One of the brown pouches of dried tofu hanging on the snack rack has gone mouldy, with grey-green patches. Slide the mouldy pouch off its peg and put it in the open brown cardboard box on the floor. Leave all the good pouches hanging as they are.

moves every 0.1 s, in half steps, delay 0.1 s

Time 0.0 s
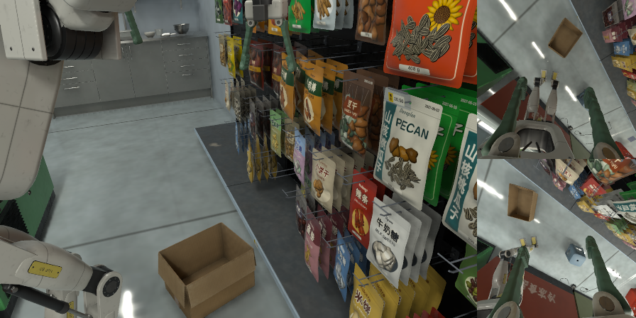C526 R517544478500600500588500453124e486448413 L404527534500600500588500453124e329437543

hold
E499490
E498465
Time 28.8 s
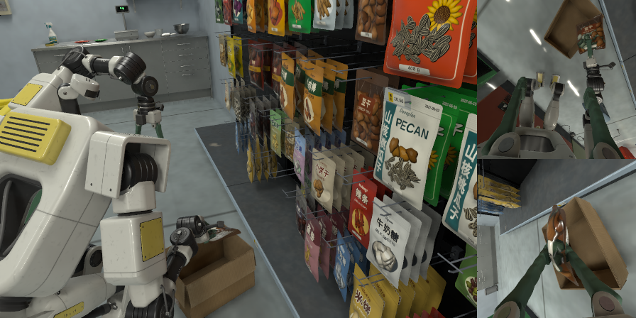C526 R458726544520567571528565430010e430688410 L408630542494599489589500453124e346548579

hold
hold
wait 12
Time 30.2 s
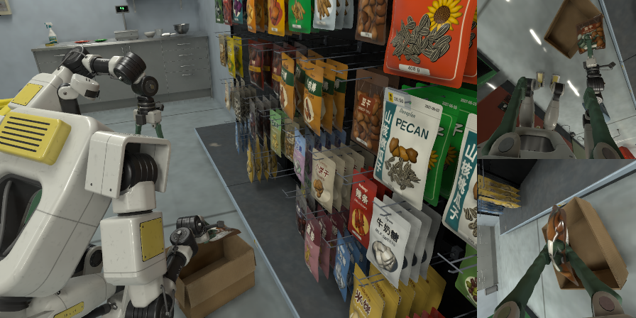C526 R458726544520567571528566430010e430688410 L408630542494599489589500453124e346548579

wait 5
R491516505491496501500
R485536509480492500500
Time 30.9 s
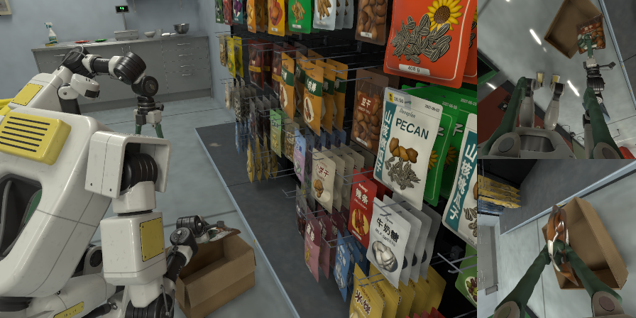C526 R458727544520568571528565430010e430688410 L408630542494599489589500453124e346548579

R481550514474490500500
R480558515470488498500
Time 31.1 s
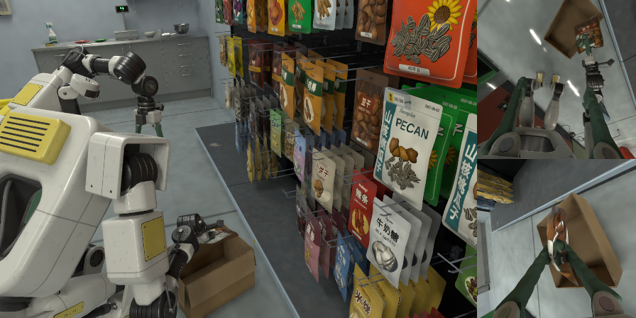C526 R456733546517575564532557424010e432691416 L408630542494599489588500453124e346548579

R479562519468486497500
R479564519468484499500e509520576
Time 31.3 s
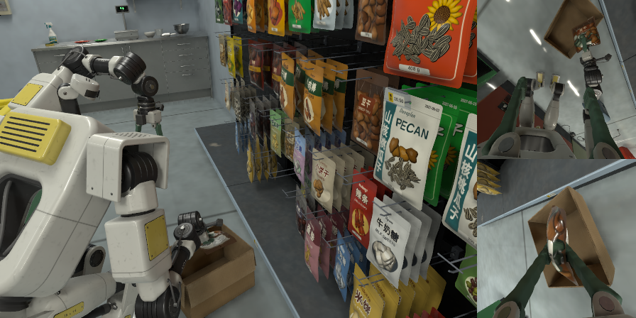C526 R454738547516580558535550421010e433692420 L408630542494599489588500453124e346548579

R480568522468484499500e504518582
R483572523468484499500e502514586
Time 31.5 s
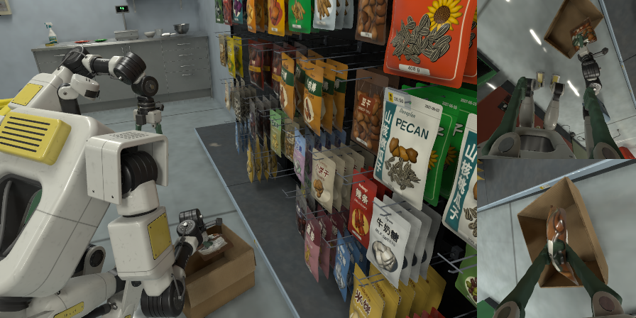C526 R452745549513587548540540418010e434694427 L408630542494599489588500453124e346548579

R479578528468484499500e500510591
R480582531470484500500e505506596
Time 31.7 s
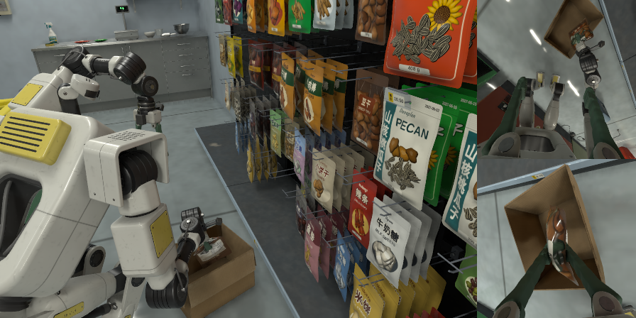C526 R450755553511593536546527416010e436696441 L408630542494599489589500453124e346548579

R482588532471484501500
R487594529473486502500
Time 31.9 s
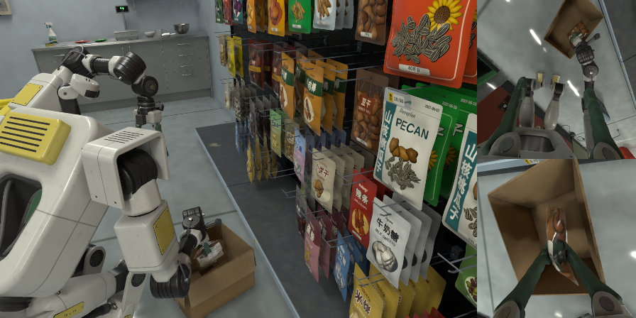C526 R448762556509595529550520416010e436696446 L408630542494599489588500453124e346548579

R491598527477488503500
R496598520481490505500
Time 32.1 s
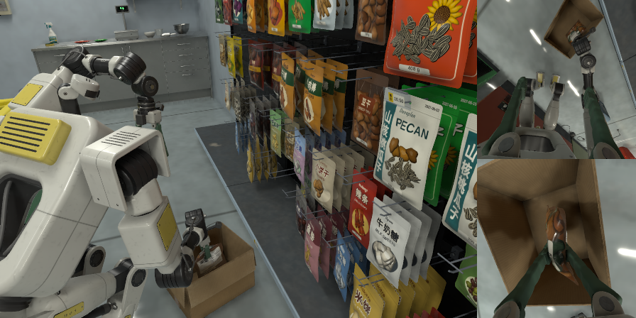C526 R447773559507598519554513417010e437696456 L408630542494599489588500453124e346548579

R498596514485492504500
R499592513489494506500
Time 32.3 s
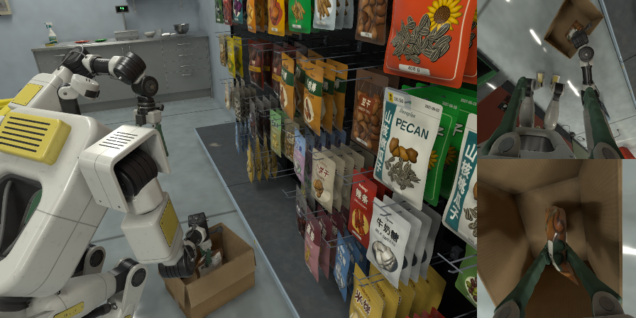C526 R447784561505599513557508418010e438694466 L408630542494599489589500453124e346548579

R501584509491494507500e495480572
R499574508493494506500
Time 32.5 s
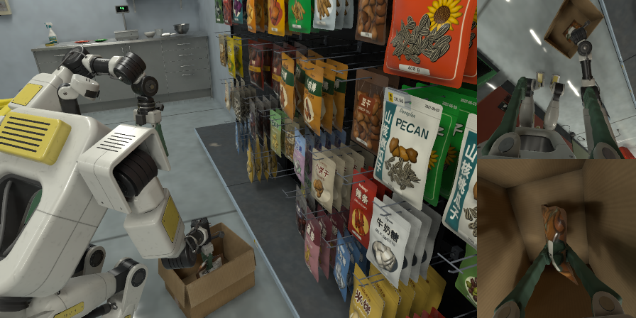C526 R447793562503600509558506419010e439692474 L408630542494599489589500453124e346548579

R499562502496496505500
R501548498497498503500
